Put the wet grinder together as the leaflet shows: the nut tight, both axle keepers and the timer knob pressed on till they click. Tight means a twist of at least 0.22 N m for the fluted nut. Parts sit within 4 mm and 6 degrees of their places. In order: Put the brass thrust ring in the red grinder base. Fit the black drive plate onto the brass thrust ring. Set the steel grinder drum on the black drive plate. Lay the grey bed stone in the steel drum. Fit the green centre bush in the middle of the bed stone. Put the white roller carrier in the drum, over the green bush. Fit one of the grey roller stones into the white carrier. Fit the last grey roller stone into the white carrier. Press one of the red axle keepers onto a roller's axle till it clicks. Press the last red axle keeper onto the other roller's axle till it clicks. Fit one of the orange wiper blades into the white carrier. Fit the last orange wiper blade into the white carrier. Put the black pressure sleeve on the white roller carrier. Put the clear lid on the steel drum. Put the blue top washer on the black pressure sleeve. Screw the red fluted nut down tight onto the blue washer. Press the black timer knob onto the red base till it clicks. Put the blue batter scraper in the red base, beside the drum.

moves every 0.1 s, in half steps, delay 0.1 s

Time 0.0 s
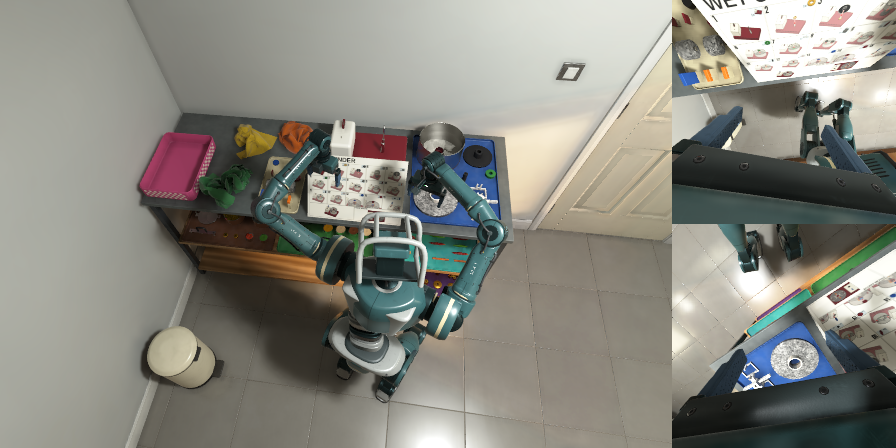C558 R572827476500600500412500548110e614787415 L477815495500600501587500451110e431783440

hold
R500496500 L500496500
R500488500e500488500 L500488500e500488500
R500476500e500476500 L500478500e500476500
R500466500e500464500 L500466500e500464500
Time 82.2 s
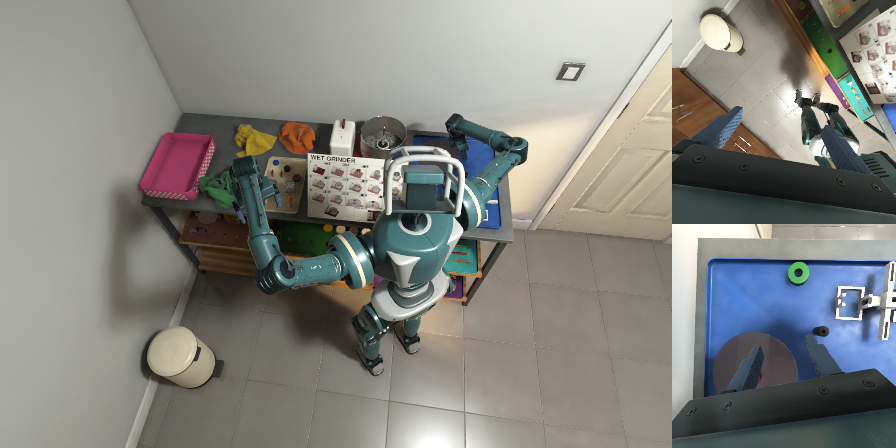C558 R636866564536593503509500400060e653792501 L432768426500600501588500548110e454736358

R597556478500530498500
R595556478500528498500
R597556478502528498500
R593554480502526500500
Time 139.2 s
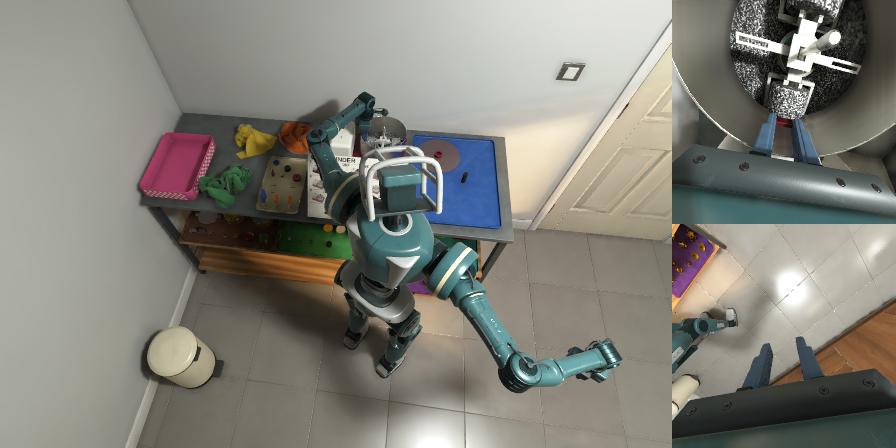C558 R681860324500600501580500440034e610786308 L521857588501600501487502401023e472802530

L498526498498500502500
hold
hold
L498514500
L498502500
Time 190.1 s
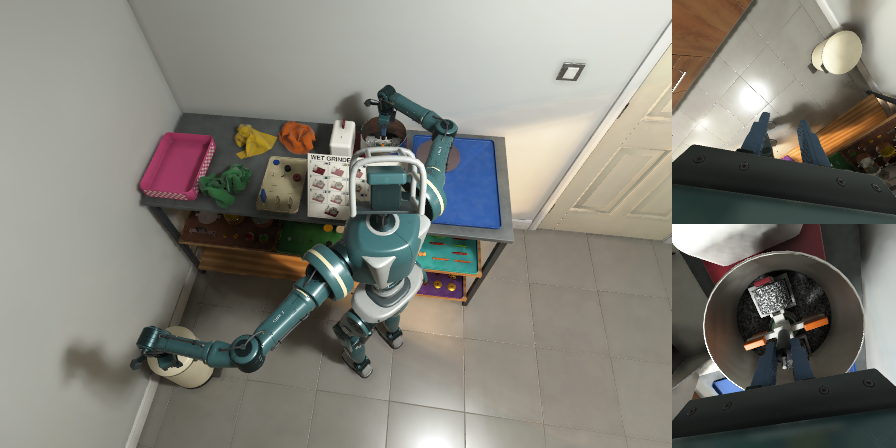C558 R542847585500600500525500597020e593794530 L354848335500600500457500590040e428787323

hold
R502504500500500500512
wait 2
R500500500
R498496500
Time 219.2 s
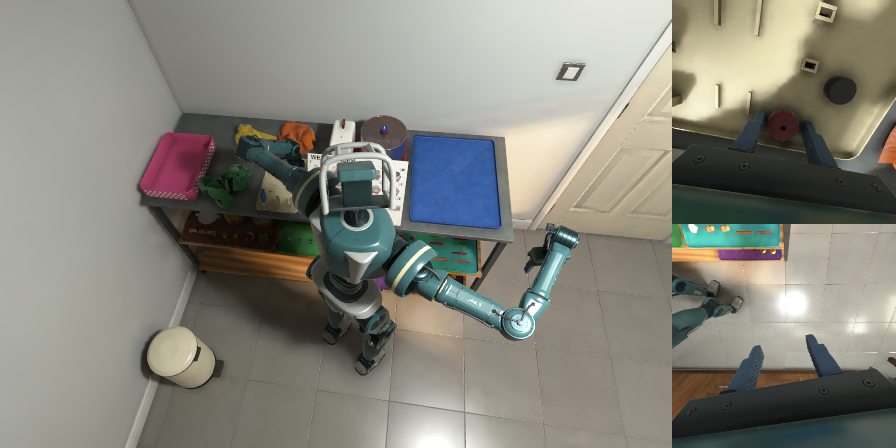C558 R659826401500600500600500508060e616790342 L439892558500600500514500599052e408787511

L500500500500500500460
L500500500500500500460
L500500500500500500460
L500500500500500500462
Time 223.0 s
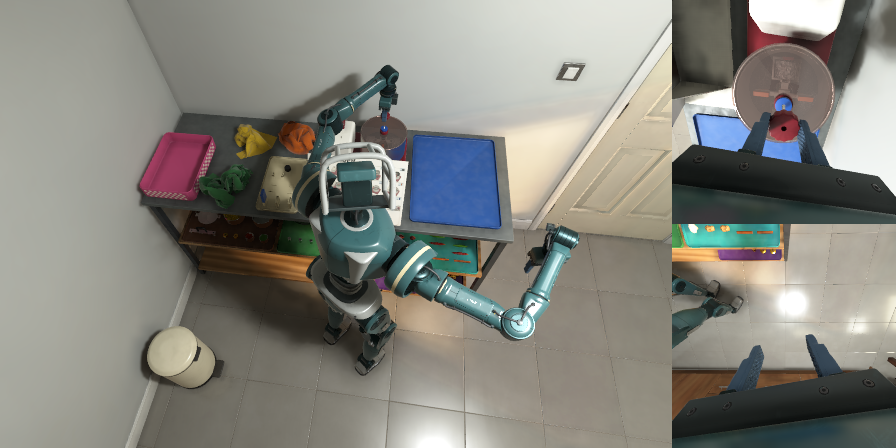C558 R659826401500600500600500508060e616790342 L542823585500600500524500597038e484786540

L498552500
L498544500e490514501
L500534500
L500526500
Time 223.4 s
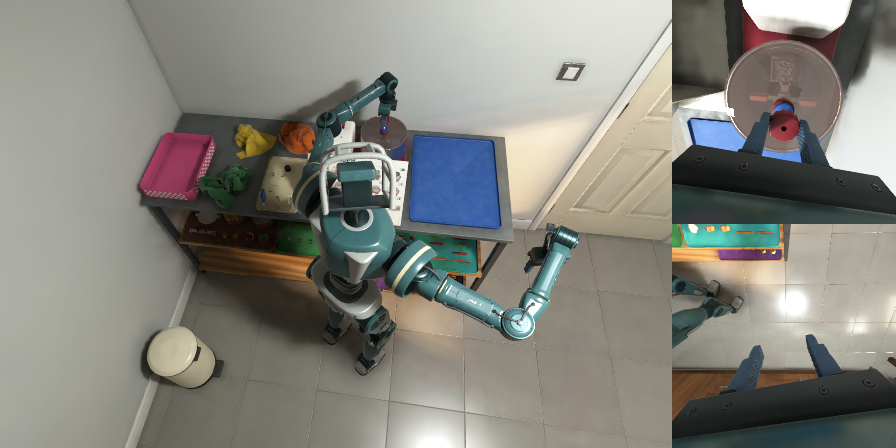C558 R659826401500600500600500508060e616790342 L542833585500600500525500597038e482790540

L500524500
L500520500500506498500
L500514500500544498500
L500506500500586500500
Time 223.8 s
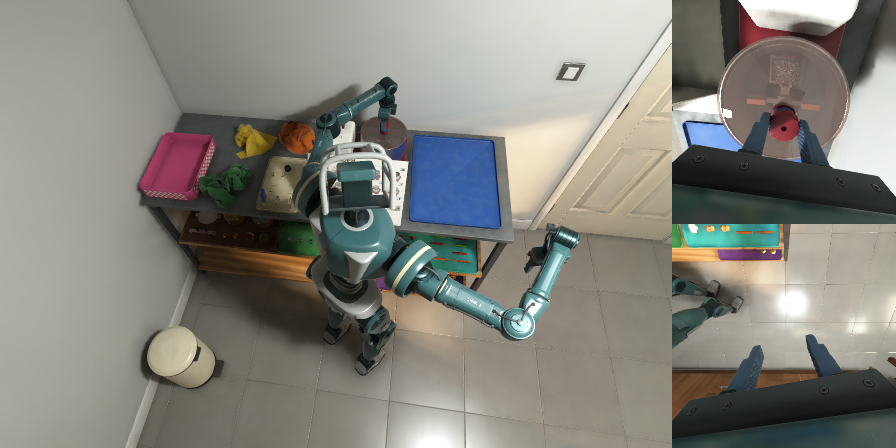C558 R659826400500600500600500508060e616790342 L542837585501600500529500596038e482791540

L500506500498608500500
L500506500498612500500e498496500
L500506500498612500500
L498506500498612500500
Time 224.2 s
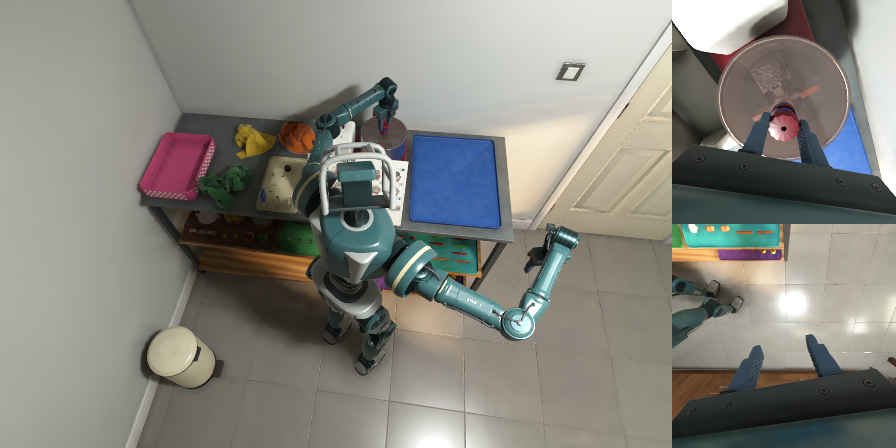C558 R659826400500600500600500508060e616790342 L542837585501600500586499551038e482791540

L498506500498614500500
L498506500498612502500
L498506500498612502500
L498506500498614502500e500494500
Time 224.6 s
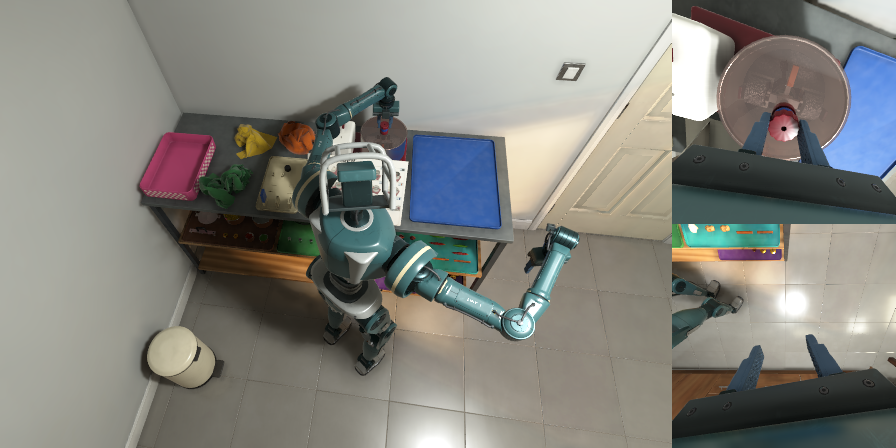C558 R659826400500600500600500508060e616790342 L542837585501600500596499473038e482791540

L498506500498612502500
L498506500498612502500
L498506500498612502500
L498504500498612502500
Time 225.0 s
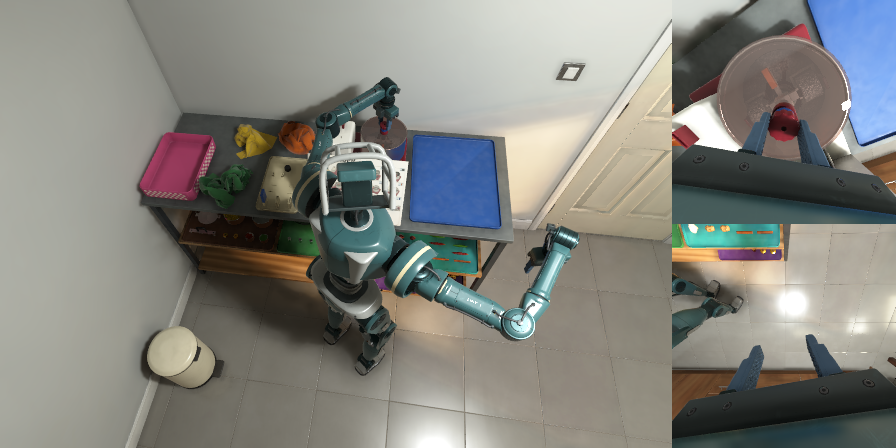C558 R659826400500600500600500508060e616790342 L542837585501600500557500418038e482791540

L498504500498612502500
L498504500500612502500e498496502
L498504500500612502500
L498504500498614502500
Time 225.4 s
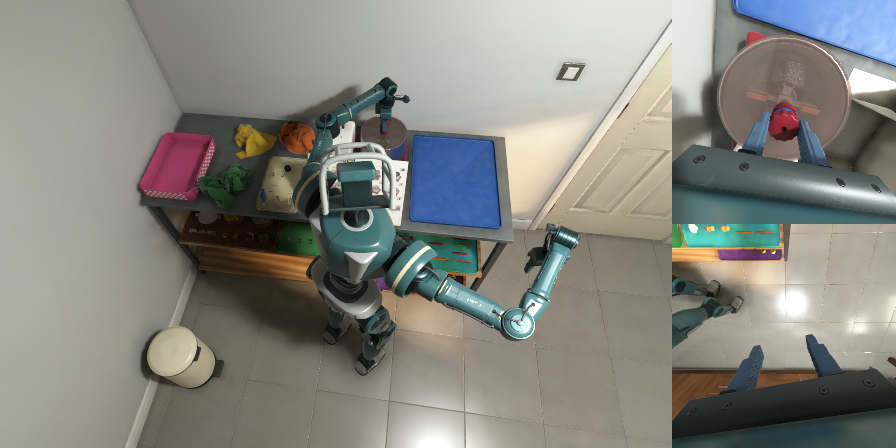C558 R659826400500600500600500508060e616790342 L542837585501600500481501402038e481791540

L498504500500612502500
L498504502500612502500e500496500
L498504502498614502500
L498504502500612502500
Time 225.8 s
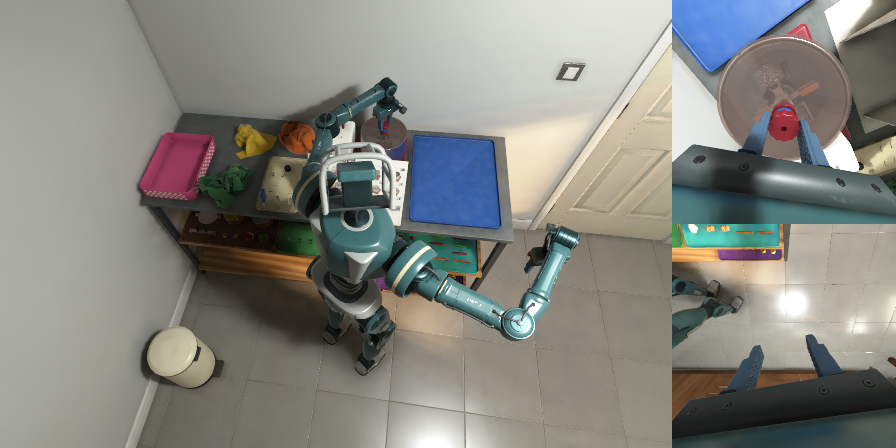C558 R659826400500600500600500508060e616790342 L542837584501600500416501446038e481790540

L498504502500612502500
L498504502500612502500
Re500502500 L498504502500612500500e500496500
L498504502500606500500
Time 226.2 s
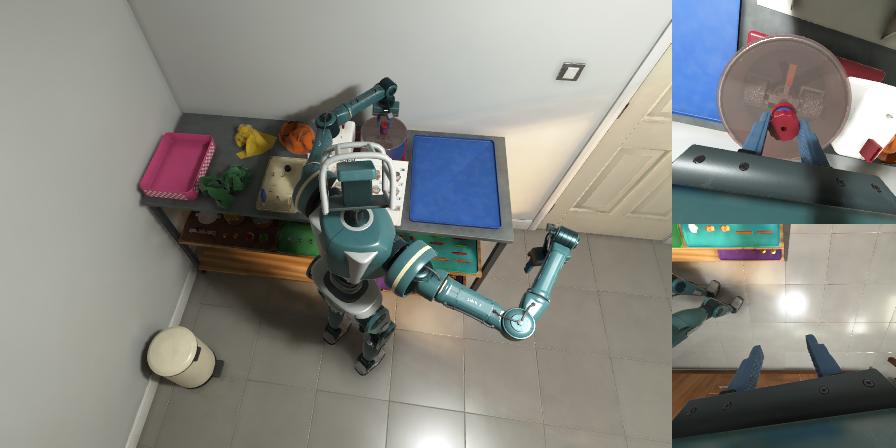C558 R659826400500600500600500508060e616789342 L542838584501600500402501522038e481790540

L498504502500568502500
L500504502500526502500
hold
hold
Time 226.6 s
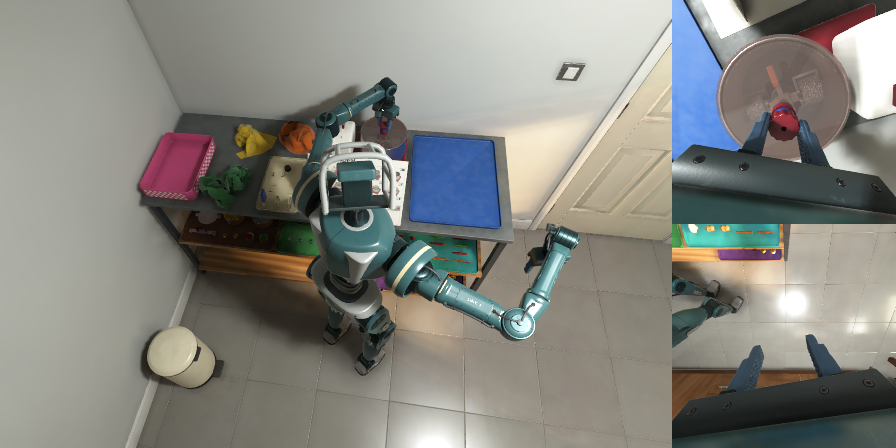C558 R659826400500600500600500508060e616790342 L542838584501600500425501566038e481790540

L498504502500500502510
L498504502500500502509
hold
hold
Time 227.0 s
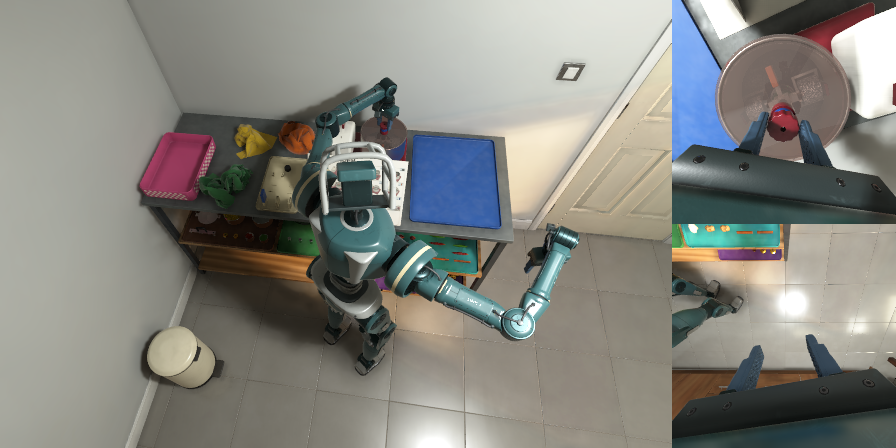C558 R659826401500600500600500508060e616790342 L542838585500600500425500566047e482790540

hold
L502498498500500498500
L502498500500494498500
L502498500500456498500
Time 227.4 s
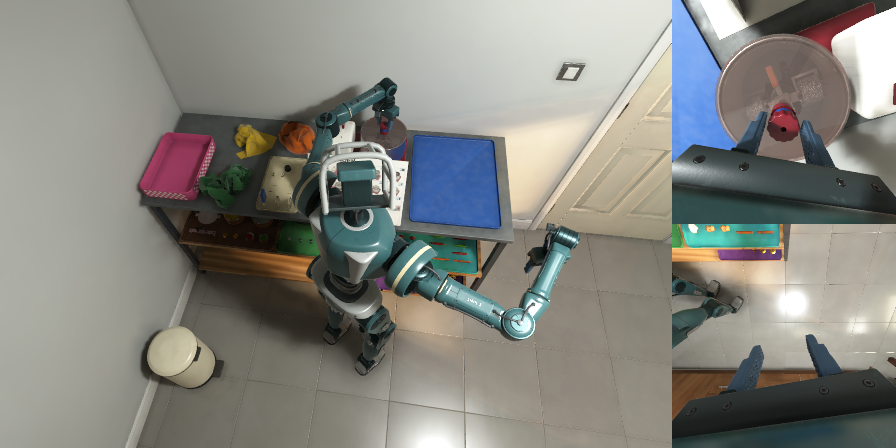C558 R659826401500600500600500508060e616790342 L542838585501600500424501565047e481790540

L500500500500412500500
Re500502500 L500500500500390500500e500498500
L500500500500386500500
L500500500500386500500
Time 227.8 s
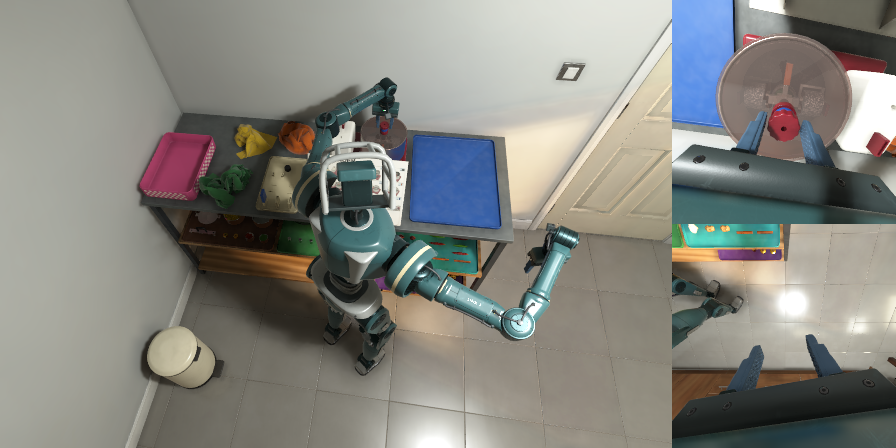C558 R659826401500600500600500508060e616790342 L542838585501600500401501511047e481790540

L500500500500384502500
L500500500500386502500e500498500
L500500498500386500500
L500500500500386500500
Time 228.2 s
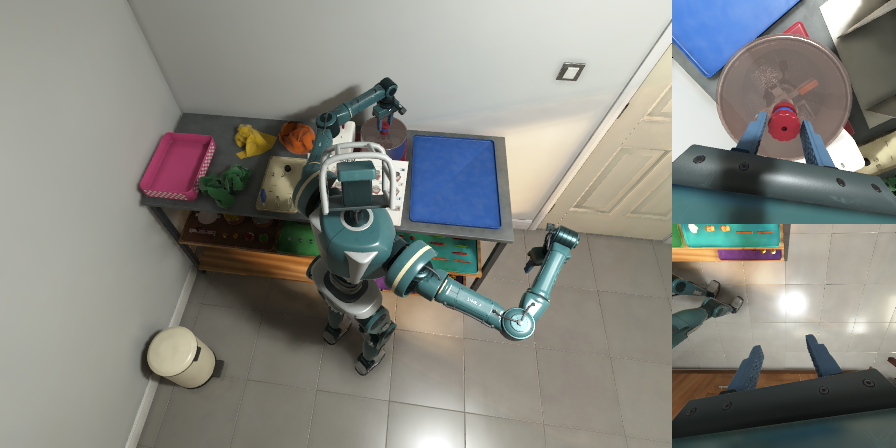C558 R659826401500600500600500508060e616790342 L542838585500600500424500435047e482790540

L500500500500384500500
L502500500500386500500e500498500
L500502500500388500500
L500500500500386500500
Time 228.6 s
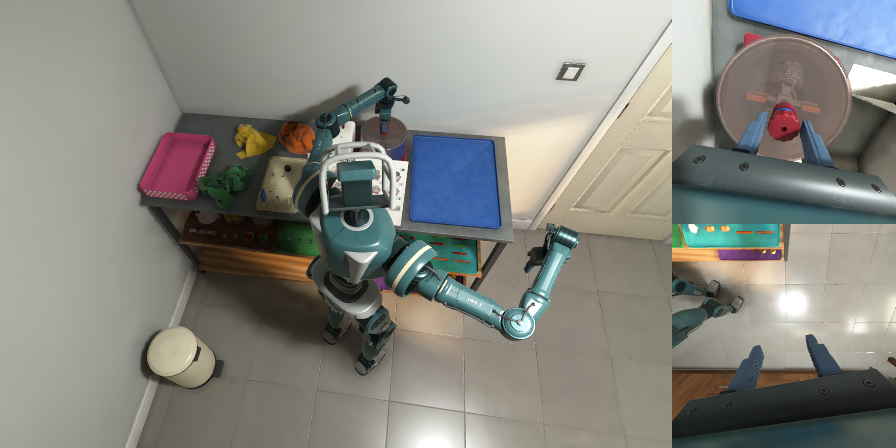C558 R659826401500600500600500508060e616790342 L542838585501600500496500400047e481791540

L498500500500386500500
Re500502500 L500500500500386500500e500498500
L500500500500384500500
L500500500500386500500
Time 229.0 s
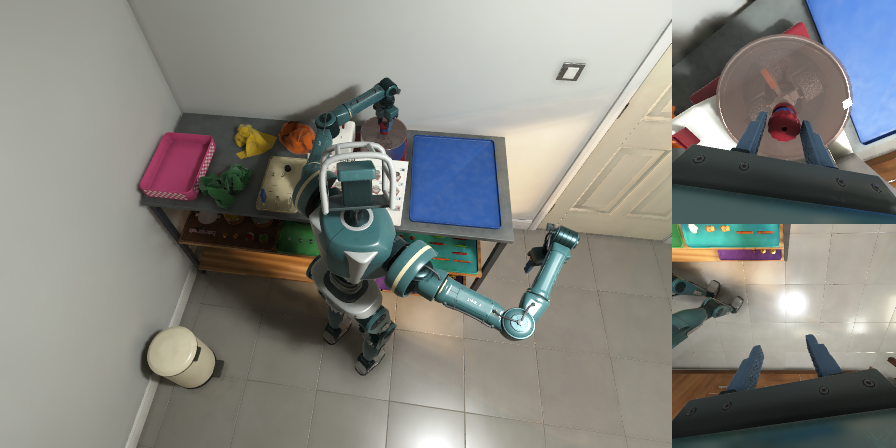C558 R659826400500600500600500508060e616790342 L542838585501600500577499436047e481791540

L500502500500386500500
Re500502500 L500500500500386500500e502498500
L500498500500386500500
L500498500500384500500
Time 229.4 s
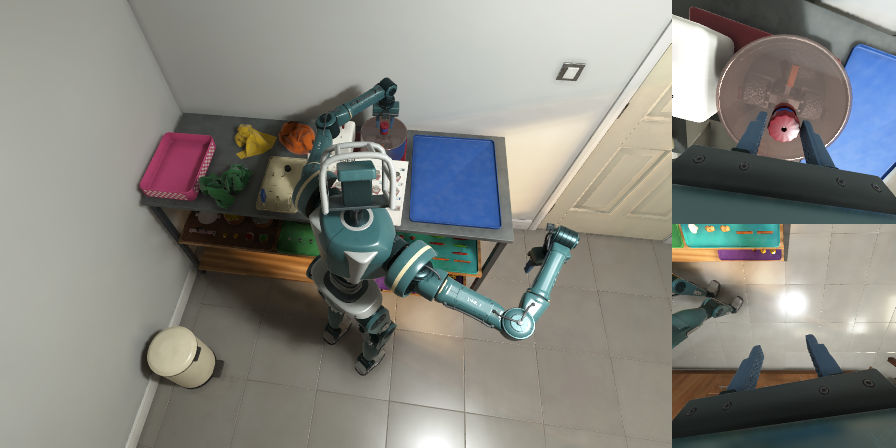C558 R659826401500600500600500508060e616790342 L542838585501600500599499513047e481791540

L500502500500386500500
Re500502500 L500502500500384500500e500498500
L500500500500384500500
L500498500500386500500
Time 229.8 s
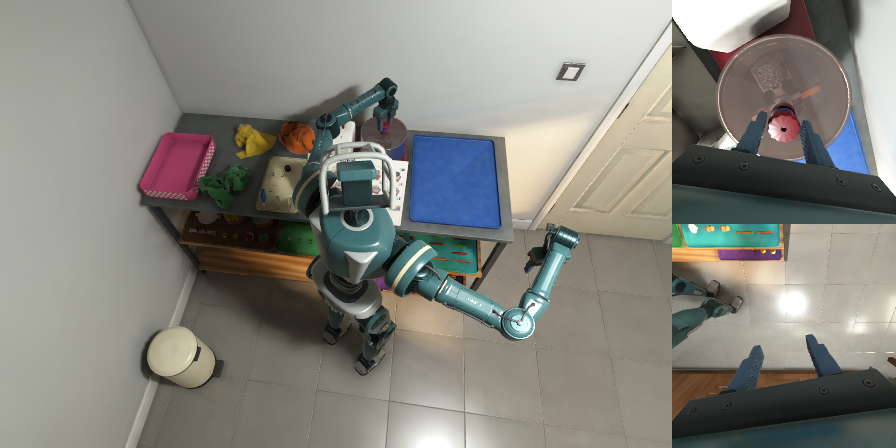C558 R659826401500600500600500508060e616790342 L542838585501600500566500575047e482792540

L500500498500386500500
L500500500500386500500
L500500500500394500500e502498502
L500500500500430500500
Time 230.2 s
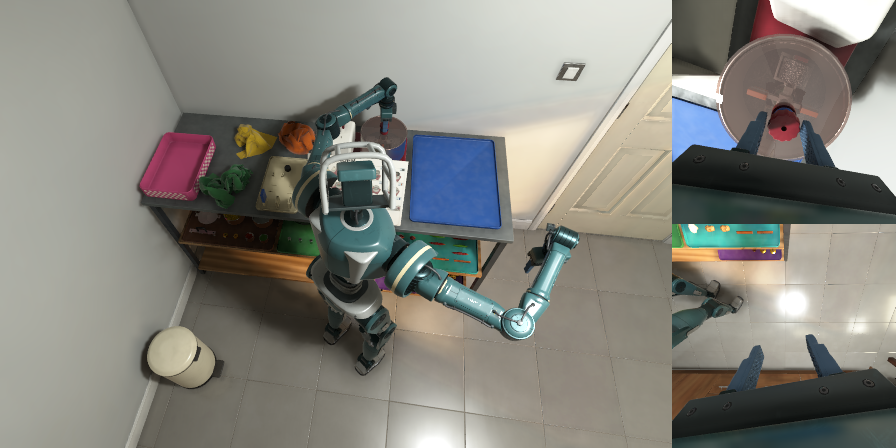C558 R659826401500600500600500508060e616791342 L542838585501600500482500598047e482792540

hold
L500500500500496500500
L500500500500500500460
L500500500500500500460
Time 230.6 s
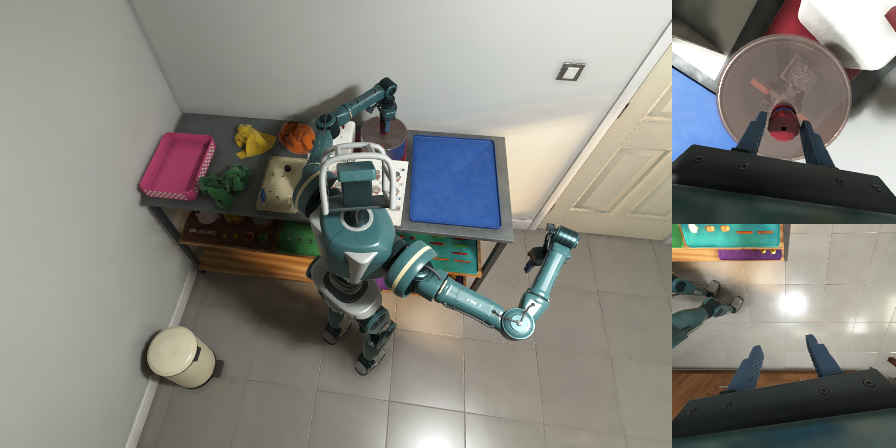C558 R659826400500600500600500508060e616791342 L542838585501600500470500595047e482792540

L500500500500500500460
L500500500500502500461
L500500500500508500500
L500500500500546500500
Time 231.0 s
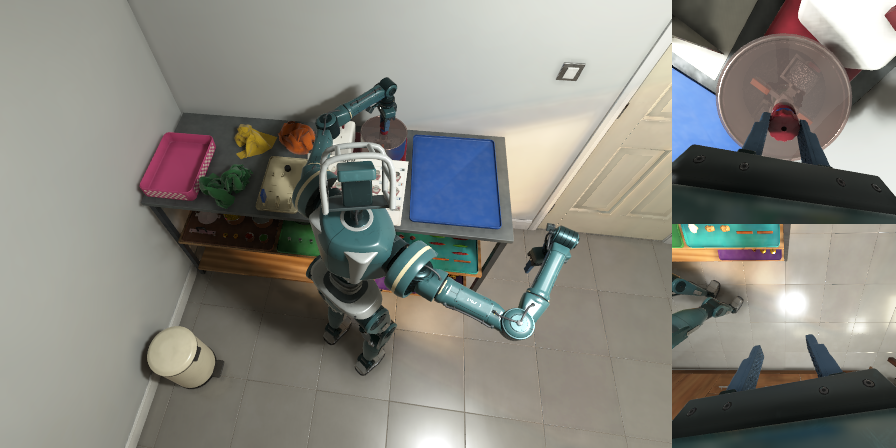C558 R659826400500600500600500508060e616791342 L542838585501600500471500596038e482792540

L500500500500588500500
L500500500500612500500
L500500500500614500500e498494500
L500500500500614500500
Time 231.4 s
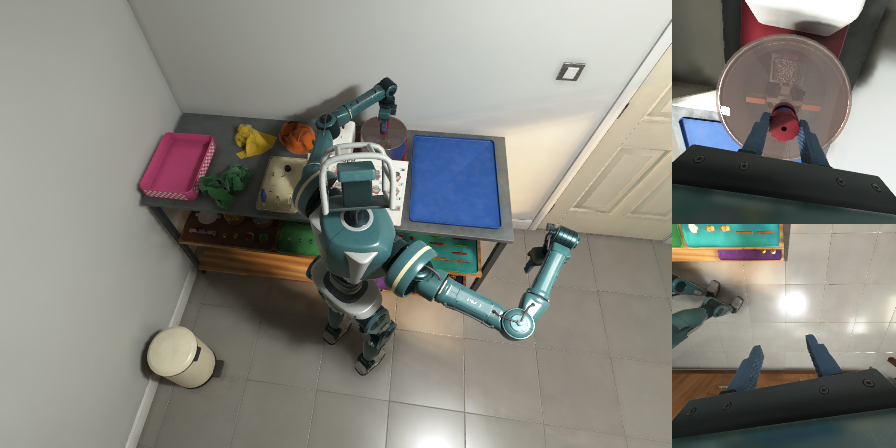C558 R659826401500600500600500508060e616791342 L542838585501600500532500595038e482792540

L500500500500614500500
L500500500500616500500
L500500500500614500500
L500500500500614500500e498492502
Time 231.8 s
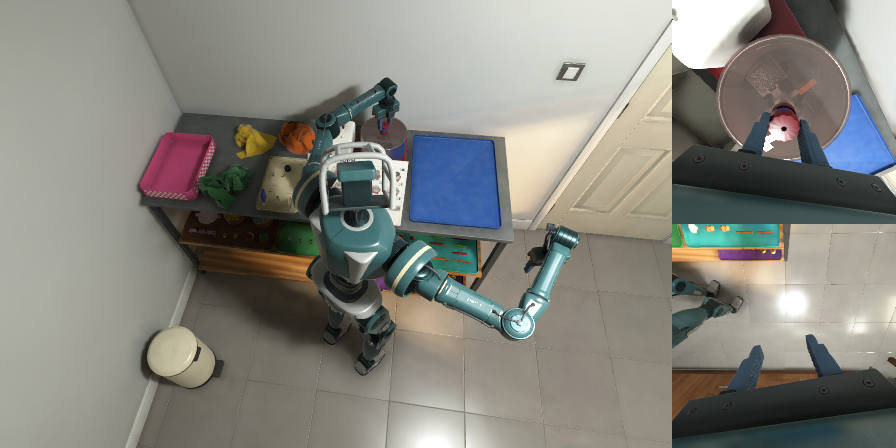C558 R659826401500600500600500508060e616790342 L542838585501600500591499542038e482792540

L500500500498616500500
L500500500498614500500
L500500500498616500500
L500500500500616500500
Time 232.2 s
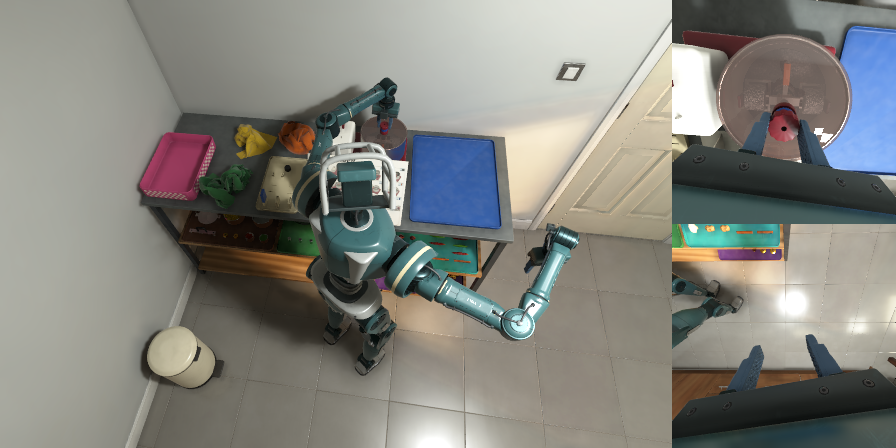C558 R659826400500600500600500508060e616791342 L542838585501600500593500462038e482791540

L500500500498616500500
L500500500498614500500e500494500
L500500500498614500500
L500500500498614500500
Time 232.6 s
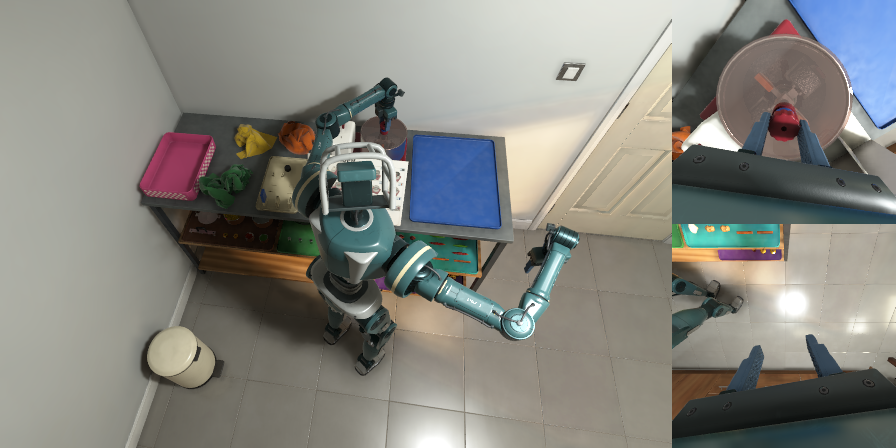C558 R659826401500600500600500508060e616790342 L542838585501600500525500403038e481790540

L500500500498616500500
L500500500498616500500
L500500500498616500500e500494502
L500500500498614500500
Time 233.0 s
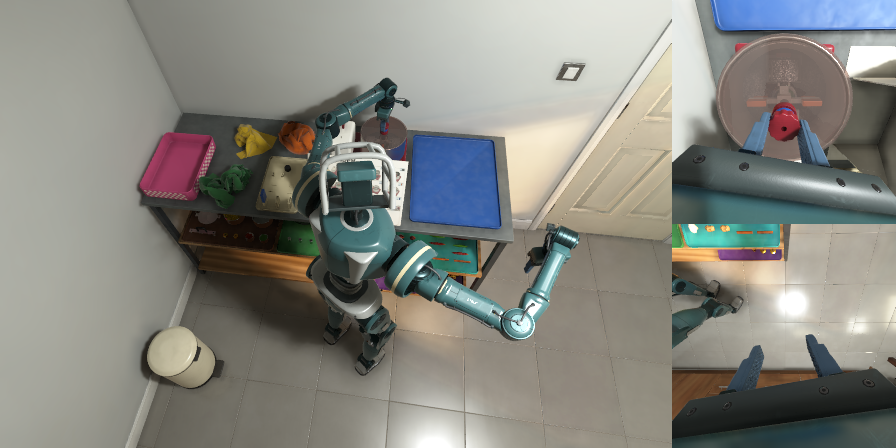C558 R659826400500600500600500508060e616791342 L542838585501600501455501411038e481791540

L500500500498616500500
L500498500498616500500
L500498500498616500500
L500498500498616500500e500494500
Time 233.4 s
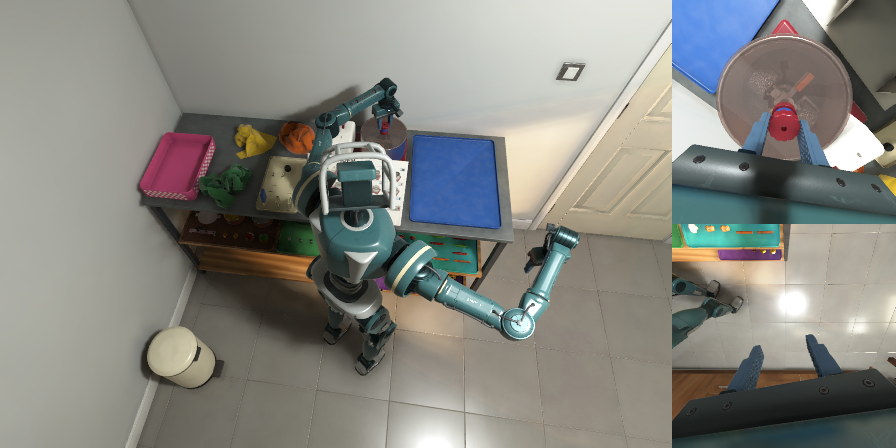C558 R659826400500600500600500508060e616790342 L542838585501600500404501472038e481791540

L500498500500614500500
L500498500500614500500
L500498500500610500500
L500498500500570500500
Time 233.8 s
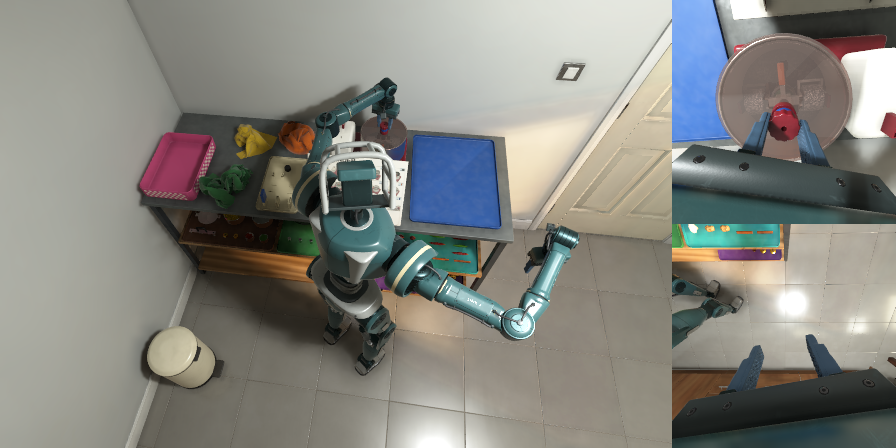C558 R659826401500600500600500508060e616790342 L542838585501600500414501551038e481790540

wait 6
L500496500
hold
hold
L500496500500500500510
L500496500500500500509
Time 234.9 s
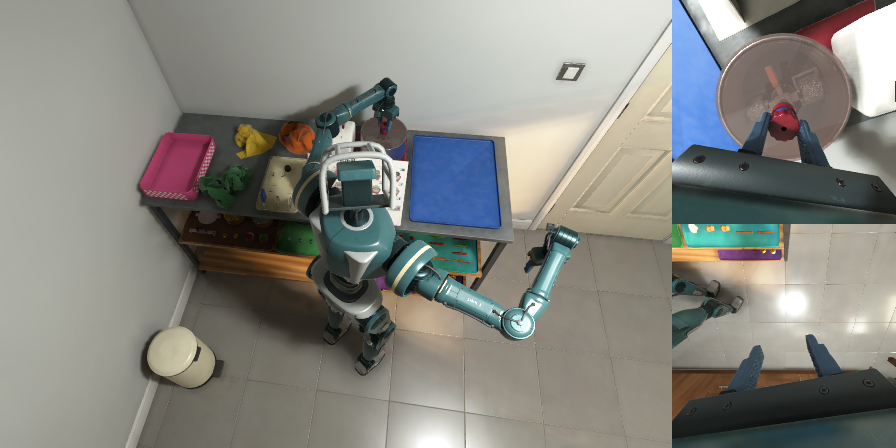C558 R659826401500600500600500508060e616790342 L542838585501600500427501568038e481790540

hold
hold
L500502500500476500500
Re500502500 L500502500500432500500e500496500
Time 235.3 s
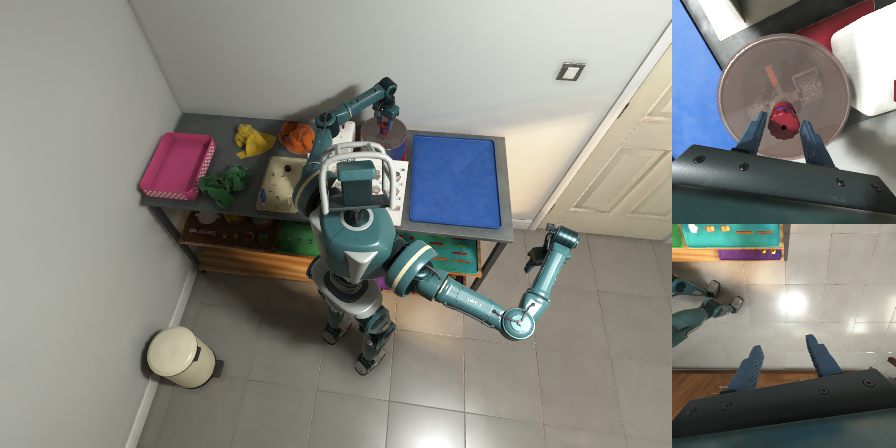C558 R659826401500600500600500508060e616790342 L542837585501600500426501567047e481790540

L498502500500398500500
L498500500500386500500
L500500500500386502500
L500500500500386502500e502498500
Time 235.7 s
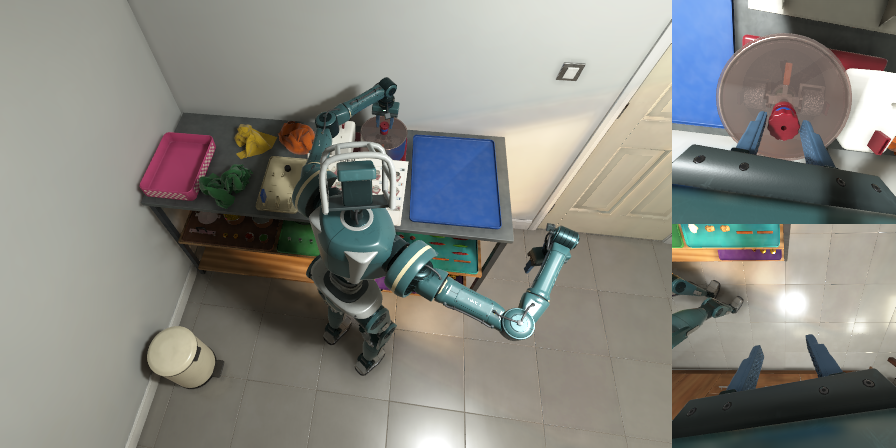C558 R659826400500600500600500508060e616790342 L542838585501600500400501503047e481790540

L502500500500384500500
L500500500500386500500
L500500500500386500500
L500500500500386500500e498498502
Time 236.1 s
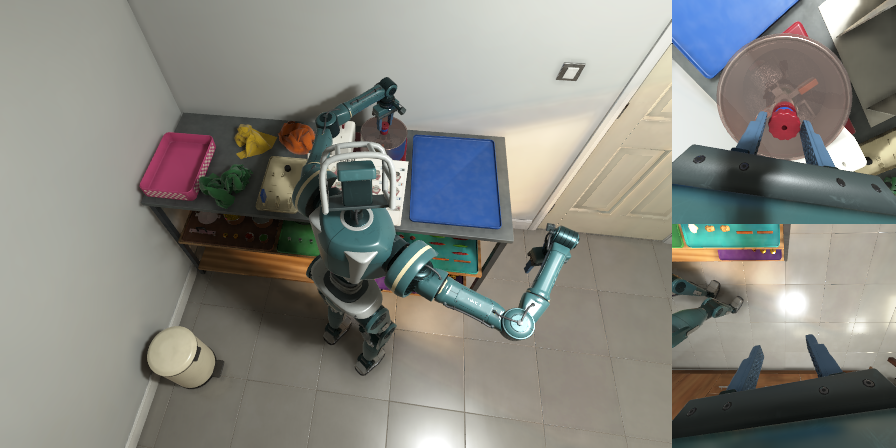C558 R659826400500600500600500508060e616790342 L542838585501600500430500429047e482791540

L500500500500384500500
L500500500500386500500
L500500500500386500500
Re500502500 L500500500500386500500e500498500
